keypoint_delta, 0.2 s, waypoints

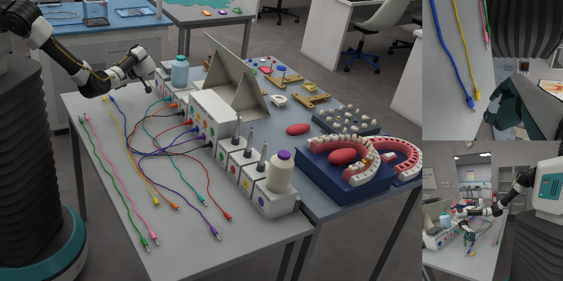R -373 958 1750, -43 71 56, -79 -1 -61, 13, tips 15 27 124, 15 66 125, 7 44 74, -10 41 65, -22 39 60. Base. Camera 1022, 5 57 82, 100 -9 0

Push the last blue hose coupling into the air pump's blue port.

R497504500504499504497499499t500499500i500499500m500500500r500500500l500500500
